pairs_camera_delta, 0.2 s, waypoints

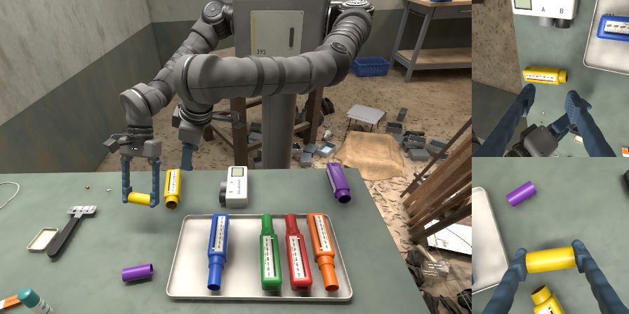R -254 111 712, -7 97 21, -97 -11 21, 64. L -118 -4 674, -23 53 81, -14 81 -57, 45. Camera 609, -6 -80 -60

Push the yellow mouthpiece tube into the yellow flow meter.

R: position x=+107 y=-81 z=+14 rotation rx=-8.9 ry=-13.3 rz=+4.1 grip=-14 | L: position x=-4 y=+3 z=+7 rotation rx=-0.2 ry=+0.2 rz=+0.5
